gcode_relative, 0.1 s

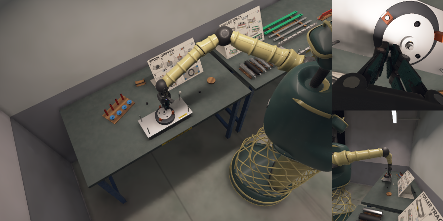R 830 171 960, 1 0 -100, 51 86 0, 8. Base. Camera 266 916 2289, 34 -44 -83, -88 -47 -11

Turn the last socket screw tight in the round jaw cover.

G91 G1 X-2.4 Y-1.6 Z0.0 A0.2 B0.0 C-11.4 S0.0
